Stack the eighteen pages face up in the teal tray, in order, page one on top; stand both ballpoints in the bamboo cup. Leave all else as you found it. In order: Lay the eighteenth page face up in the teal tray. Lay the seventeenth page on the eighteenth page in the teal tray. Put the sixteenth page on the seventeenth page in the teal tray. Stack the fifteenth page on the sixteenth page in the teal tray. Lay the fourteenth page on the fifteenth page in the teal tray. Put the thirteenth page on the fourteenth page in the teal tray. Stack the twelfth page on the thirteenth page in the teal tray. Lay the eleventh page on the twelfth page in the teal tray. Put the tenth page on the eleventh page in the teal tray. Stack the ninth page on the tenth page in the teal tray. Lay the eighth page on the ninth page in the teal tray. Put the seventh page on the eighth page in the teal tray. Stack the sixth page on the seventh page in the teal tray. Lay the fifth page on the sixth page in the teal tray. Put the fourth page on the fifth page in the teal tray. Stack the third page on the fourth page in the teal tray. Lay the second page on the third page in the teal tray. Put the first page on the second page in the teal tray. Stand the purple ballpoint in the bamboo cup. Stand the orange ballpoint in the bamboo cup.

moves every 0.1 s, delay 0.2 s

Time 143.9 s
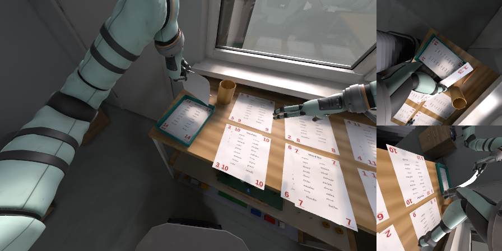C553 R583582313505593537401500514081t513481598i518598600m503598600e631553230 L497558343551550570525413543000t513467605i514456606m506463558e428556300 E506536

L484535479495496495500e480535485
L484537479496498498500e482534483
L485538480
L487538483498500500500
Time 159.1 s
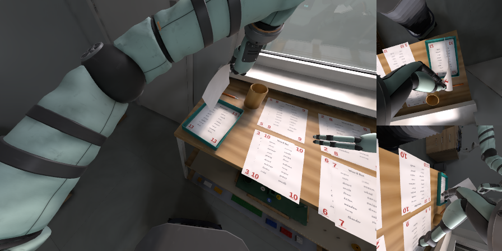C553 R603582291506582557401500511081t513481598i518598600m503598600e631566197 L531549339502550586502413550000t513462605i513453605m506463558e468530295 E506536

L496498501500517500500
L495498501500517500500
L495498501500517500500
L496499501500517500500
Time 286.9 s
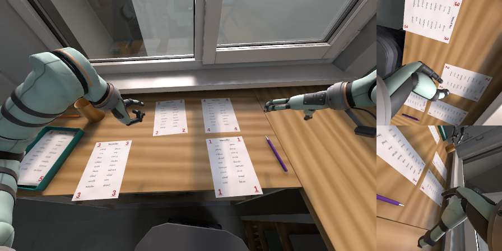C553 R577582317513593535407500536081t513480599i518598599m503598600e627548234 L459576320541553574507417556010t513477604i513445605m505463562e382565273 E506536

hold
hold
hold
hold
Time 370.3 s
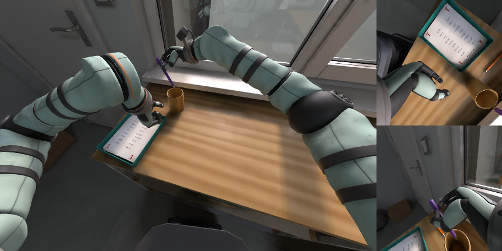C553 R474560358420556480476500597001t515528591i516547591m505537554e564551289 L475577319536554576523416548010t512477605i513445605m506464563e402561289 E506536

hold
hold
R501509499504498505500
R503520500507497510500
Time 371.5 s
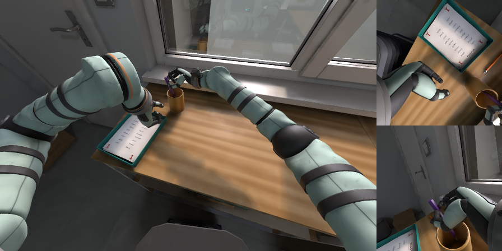C553 R477580358412544482472483595001t515528591i516547591m505537555e564574284 L475577319536554576523416548010t512477605i513445605m506464563e402561289 E506536

R500503498
hold
hold
Rt500502499i500497499
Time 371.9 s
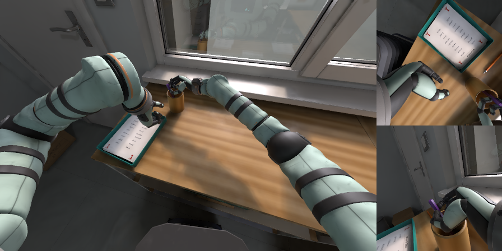C553 R477586359412544482472484595001t515528591i516547591m505537555e562578283 L475577319536554576523416548010t512477605i513445605m506464563e402561289 E506536

R502498498500500501500t500501500i500499500
Rt500499500i500501500
R503497499t500499500
R513490501t500498500i500502500e507494502
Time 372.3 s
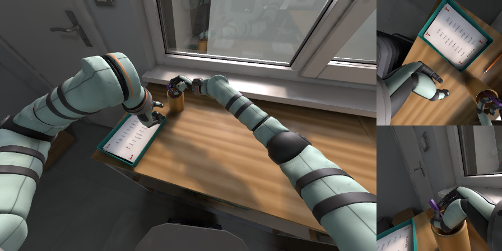C553 R477587359412543482472483595002t515528591i516547592m505537555e563578283 L475577319536554576523416548010t512477605i513445605m506464563e402561289 E506536

R523481503t500495500i499506500m500500502
R528474503t499491501i498512500m500499504
R529469504t499491500i498512500m500500505
R526466503m500500504
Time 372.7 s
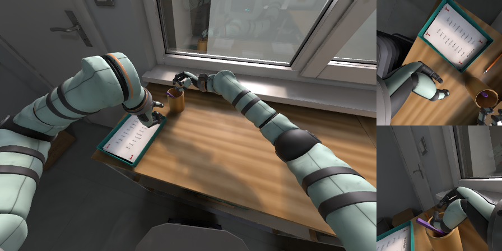C553 R484582360412543482472483595006t515525591i515551592m505537556e567576283 L475577319536554576523416548010t512477605i513445605m506464563e402561289 E506536

R523467503m500500503
R516475501
R509486500m500500502
R504493499m500500501
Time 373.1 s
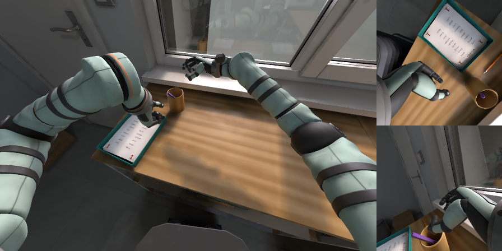C553 R495568362412543482472483595019t514518591i514561592m505537561e574569285 L475577319536554576523416548010t512477605i513445605m506464563e402561289 E506536

hold
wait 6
Li500498500
Lt500508501i499490502
Lt500519501i499479501
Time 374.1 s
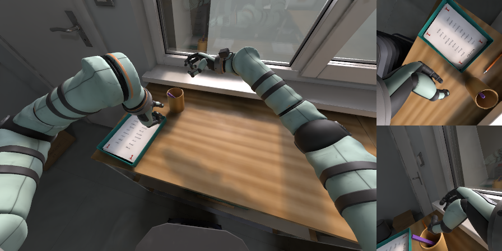C553 R496566362412543482472483595019t514517591i514561592m505537562e575568285 L475577319536554576523416548010t512477605i513445605m506464563e402561289 E506536

Lt501528500i500472499
Lt501526498i501477497
Lt500518497i501486497
hold
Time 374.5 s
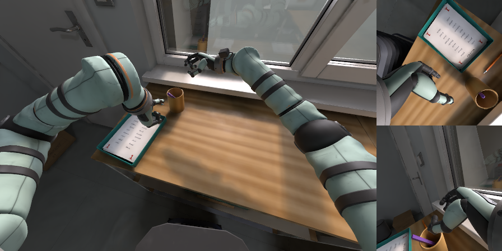C553 R496566362412543482472483595019t514517591i514561592m505537562e575568285 L475577319536554576523416548043t513498606i512420606m506464562e402561289 E506536

hold
Li500497499
R509498491502500499500 L499499501498498498500t500495501i500506499
R525498478505500498500 L496500506493493494500t500491500i500512492
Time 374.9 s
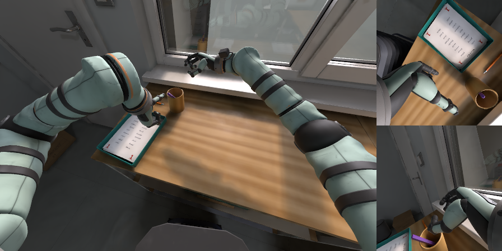C553 R496566362412543482472483595019t514517591i514561592m505537562e575568285 L475577319536554576523416548059t512510603i513414605m506464562e402561289 E506536

R537498470506499497500e545507481 L495501509490490491500t500488495i500512491
R540497467506498496500 L494501509490489490500t500487488i500511487
R540498466506498496500 L493501509490489490500t500488487i500510492
R539498466507499496500 L493501509490489490500t501489491i501511496
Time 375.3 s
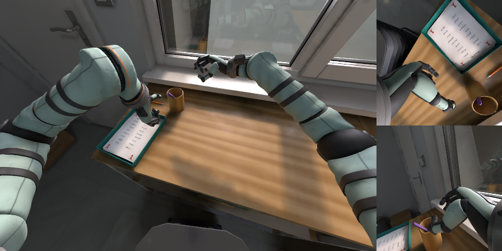C553 R507566353413547485471478593019t514517591i514561592m505537562e588570279 L473578322534559574509420559042t513500602i513427598m506464562e401563288 E506536

R539498467507498496500 L493501509490489489500t501489496i501510499
R540498467506498496500 L493501510490489490500t501489499i501505500
R540498467506498496500 L493502510489489490500t500495499i500504500
R539498467506498496500 L493501509489489490500i500502500
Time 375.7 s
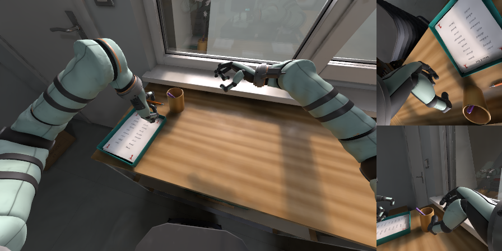C553 R525566339417554489469470590019t514517591i514561592m505537562e607571267 L469579326532565569486431571022t514486591i514439592m506464562e398566286 E506536

R539499467506498496500 L492501509490489490500
R539498468506498496500 L492501510490489490500t500499500
R539498467506498497500 L493501510490489490500t500501500i500502500
R539498467507498497500 L493501510490489490500t501496499i501505498m500500499e502510498
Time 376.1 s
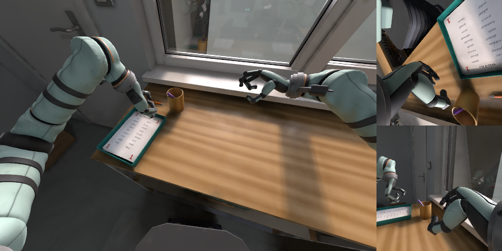C553 R542566325420560493465464587019t514517591i514561592m505537562e620571251 L466580331531571563464448577017t514482590i514442592m506464562e396569284 E506536

R539499467507498496500 L492502509490489490500t500499500i500501500m499500500
R539499468506498496500 L492502509490488491500t501495499i501503499m500500499
R539498467506498496500 L492501510490488492500t500499501i499497501m500500501
R539498467506498496500 L493501510491487492500
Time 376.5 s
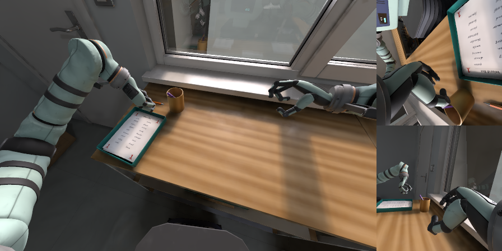C553 R559566311424565499462457582019t514517591i514561592m505537562e628570232 L463582335532576556444468576013t514480590i515445591m505464562e396572282 E506536

R537499468506499496500 L493502509491486493500
R534499471505499497500 L493502509491486494500i500499500
R526499477504498498500 L492501510491486495500
R516499486503498498500 L492501510491486495500
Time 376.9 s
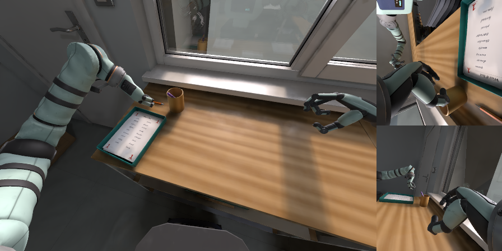C553 R576566298428569504459452577019t514517591i514561592m505537562e631572214 L460583340530581551426486566013t514479591i514442592m505464563e395574281 E506536

R508498493 L493502510491485494500
R503498497 L492502510490485494500
L492501510490486495500
L493501510491486495500
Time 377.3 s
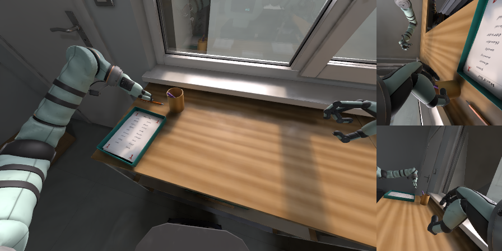C553 R582566293429570505456450575019t514517591i514561592m505537562e630574207 L457585345527585545413502549013t514479591i514442592m505464563e395574280 E506536

L493501509491485495500
L492501509491485494500
L492502510491485494500
L492502510491486495500
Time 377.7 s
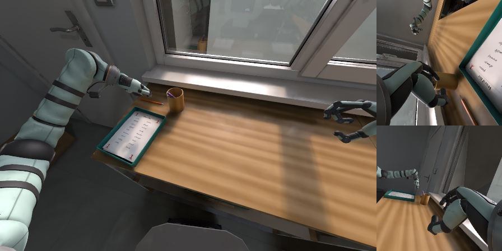C553 R583566293429570505456450575019t514517591i514561592m505537562e631574207 L453586349525590537405515527013t514479591i514442592m505464563e394575280 E506536

L492502510491486495500
L492501510491485495500
L492501509491485496500
L493501509492485496500
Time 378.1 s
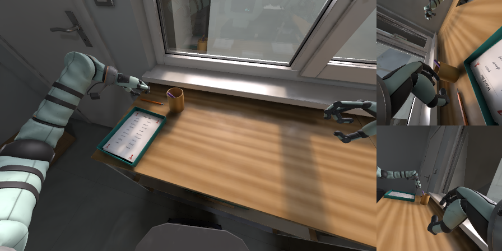C553 R583566293429570505456450575019t514517591i514561592m505537562e631574207 L450587354525592529403525503013t514479591i514442592m505464563e394575280 E506536

L493502510492484498500
L492502509492484499500
L493501509492484500500
L493501509492483500500
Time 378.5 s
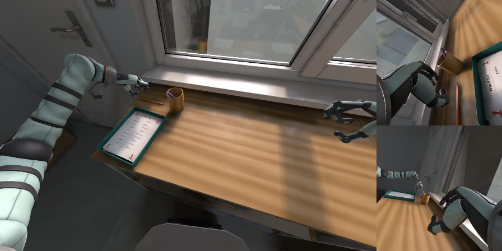C553 R583566293429570505456450575019t514517591i514561592m505537562e631574207 L447589359523595522407528476013t514479591i514442592m505464563e394574279 E506536

L493501510493483500500
L493501510493484500500
L493501510492484500500
L493502509492484500500
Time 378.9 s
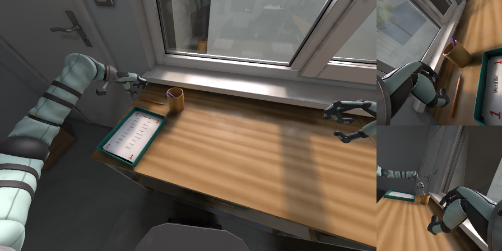C553 R583566293429570505456450575019t514517591i514561592m505537562e631574207 L444590363518597515417524450013t514479591i514442592m505464563e393572280 E506536

L493501509493484500500
L492501510493483500500
L492501510492483500500
L492502510492484500500
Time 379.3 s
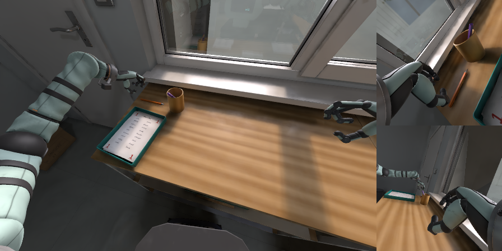C553 R583566293429570505456450575019t514517591i514561592m505537562e631574207 L441592368516598507432516429013t514479591i514442592m505464563e393569281 E506536

L493502510493484500500
L493503509493484500500
L494507507493486500500
L496513505495489500500
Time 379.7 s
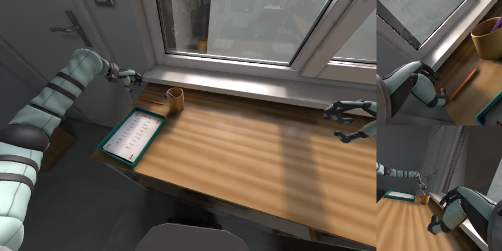C553 R583566293429570505456450575019t514517591i514561592m505537562e631574207 L437593372516599499452507412013t514479591i514442592m505464563e396566284 E506536

L498521503497493500500
L500526500
L502523499500499500500
L501513499
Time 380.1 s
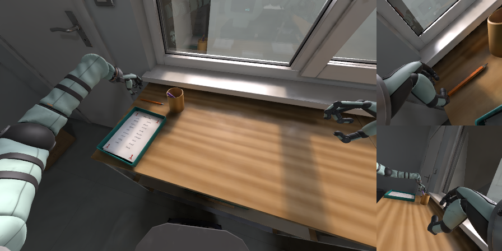C553 R583566293429570505456450575019t514517591i514561592m505537562e631574207 L436601375516598494465500406013t514479591i514442592m505464563e398566286 E506536

L500506498
hold
hold
hold
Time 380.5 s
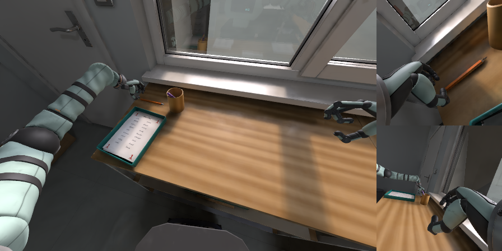C553 R583566293429570505456450575019t514517591i514561592m505537562e631574207 L436607374516599494466500406013t514479591i514442592m505464563e399570285 E506536

hold
L500498499
R499498499 L501498499
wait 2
R499499499
hold
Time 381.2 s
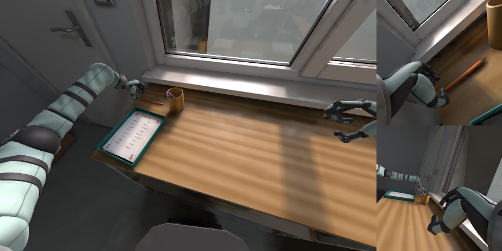C553 R582566293429570505456450575019t514517591i514561592m505537562e631574207 L437607375516599494466500406013t514479591i514442592m505464563e399570285 E506536

L499500499
L498507498
L498515497
L499515497
L500511498
L500507499
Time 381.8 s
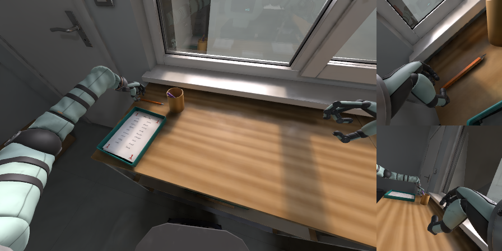C553 R582566293429570505456450575019t514517591i514561592m505537562e631574207 L436611374516599494466500406013t514479591i514442592m505464563e399572285 E506536

L500504499
hold
L500499498
Lt500497500i500503500
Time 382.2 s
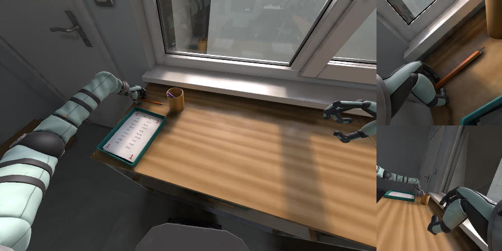C553 R582566293429570505456450575019t514517591i514561592m505537562e631574207 L436615374516599494466500406013t514479591i514442592m505464563e400574284 E506536

Lt501495500i501505500
hold
Li501505500
Li500505500
Lt500499500i500505500
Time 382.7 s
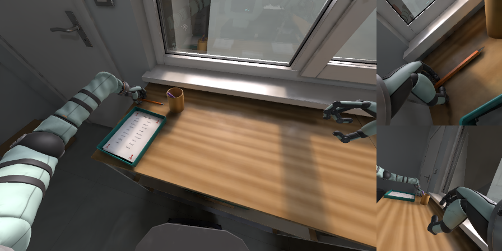C553 R582566293429570505456450575019t514517591i514561592m505537562e631574207 L436615374516599494466500406008t514475591i515446592m505464563e400574284 E506536

Lt500498500i500505500
Lt500497500i501505500
Li501503500
Lt500500499i500502499m500500499
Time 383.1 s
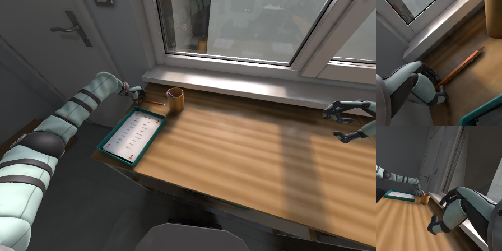C553 R582566293429570505456450575019t514517591i514561592m505537562e631574207 L436615374516599494466500406003t515473591i515451592m505464563e400574284 E506536

Lt500497498i500504497m500500498
Lt501495497i501506496m500500497
L500498499m500500497
L499494499t500493497i501506497m500500497
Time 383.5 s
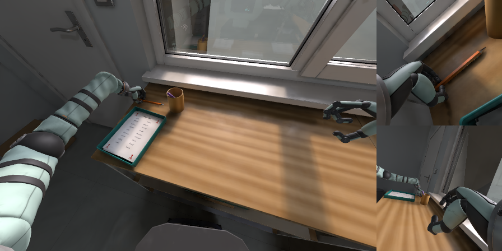C553 R582566293429570505456450575019t514517591i514561592m505537562e631574207 L436615374516599494466500406002t515473590i515453592m505464562e400574284 E506536

L499490499t500496499i500503500m500500497
L500484499i501504499
L500478499t500496499i501505498m500500497
L499476499t500494498i501506497
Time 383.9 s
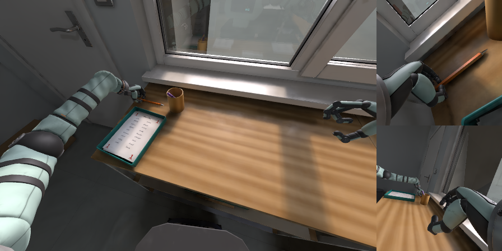C553 R582566293429570505456450575019t514517591i514561592m505537562e631574207 L436614374516599494466500406000t515472590i516454591m506464558e400573284 E506536

L500477498t501493497i501507496m500500498
L500481499
L499487499t501492497i502508496m500499498
hold
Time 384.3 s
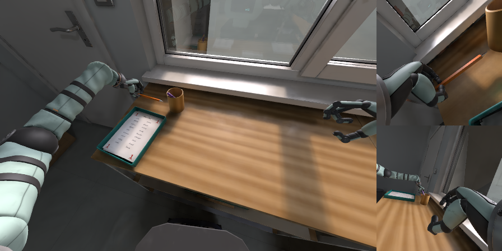C553 R582566293429570505456450575019t514517591i514561592m505537562e631574207 L437604374516599494466500406000t515472590i516454592m506464556e398569285 E506536

L500497499
hold
hold
L500477499500499502500
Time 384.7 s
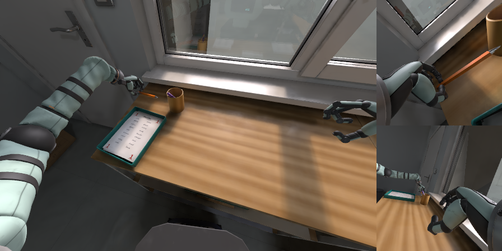C553 R582566293429570505456450575019t514517591i514561592m505537562e631574207 L436601374516599494466500406000t515472591i519455592m506463554e398568285 E506536

L501457499501499505500
L505455497502500508500
L510461496503500510500
L515469496504500513500
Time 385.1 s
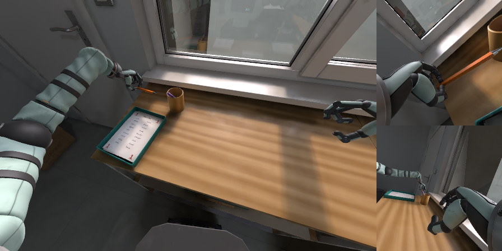C553 R582566293429570505456450575019t514517591i514561592m505537562e631574207 L437592374513599495466500406000t514472591i519455592m506463554e398563286 E506536

L518476495504499515500
L520479495504499516500t503492496i498508495m500500499
L521480495505499516500
L521482494505499517500
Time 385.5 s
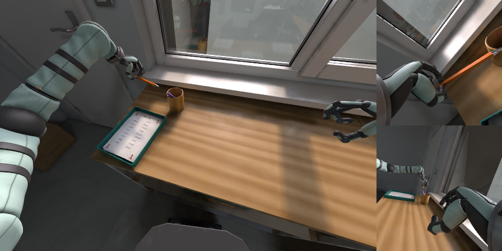C553 R582566293429570505456450575019t514517591i514561592m505537562e631574207 L442579373493600500467498406000t514472591i519455592m506463554e400555290 E506536

L519482494505500517500
L519483495505500516500
L518484495505499516500
L518484495506499517500
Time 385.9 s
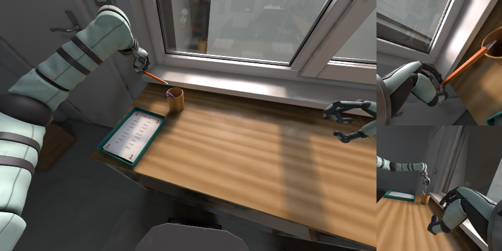C553 R582566293429570505456450575019t514517591i514561592m505537562e630574207 L451571371468594508469497405000t516472591i519455592m506463553e408549294 E506536

L519484495506500517500
R499498499 L518484494505500517500
L517484494505499516500
L517484495506499516500
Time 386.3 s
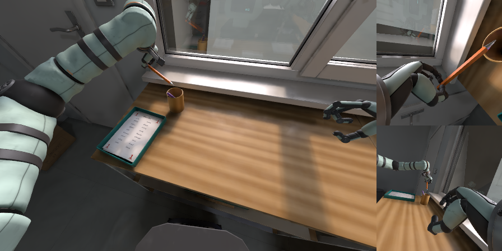C553 R582566293429570505456450575019t514517591i514561592m505537562e630574207 L458564370445582515470498405000t516472591i519455592m506463553e417545298 E506536

L517485495506500517500
L517485495505500517500
L517485495505500516500
L517485495506500516500
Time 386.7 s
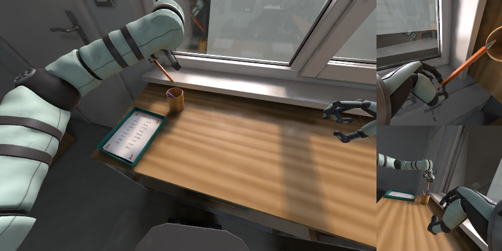C553 R582566293429570505456450575019t514517591i514561592m505537562e630574207 L466557368426564521472498404000t516472591i519455592m506463553e428541301 E506536

L516487495506500515500
L509491496504499510500
hold
L498498498500500500500
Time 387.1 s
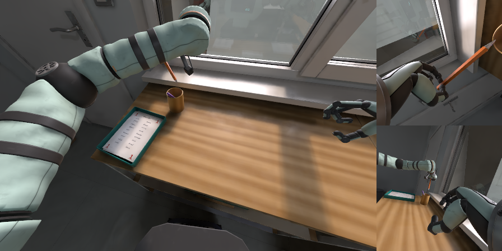C553 R582566293429570505456450575019t514517591i514561592m505537562e630574207 L473550367413542525472500404000t516472591i519455592m506463553e438540302 E506536

hold
L498500499
L497506498
L496513497500501500500
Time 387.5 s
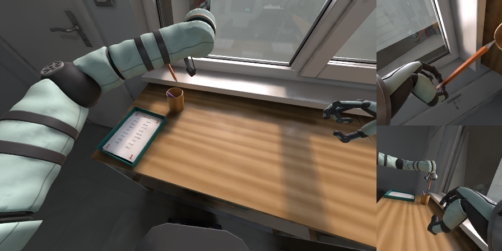C553 R582566293429570505456450575019t514517591i514561592m505537562e630574207 L474550366411539525473500404000t516472591i519455592m506463553e440540302 E506536

L497523498
L500532498
L503535497e503515500
L503534497
